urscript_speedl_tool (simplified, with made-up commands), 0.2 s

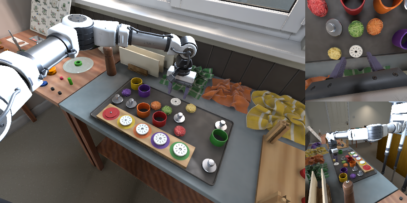R 132 503 546, -1 100 0, -91 -1 41, 62. Base. Camera 568, 3 72 70, 100 -4 0

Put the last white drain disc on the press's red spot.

speedl(in_tool([0.000, -0.001, 0.040, 0.00, 0.00, 0.00]), a=5)
rq_move(112)
set_base([0.000, 0.000, 0.00])
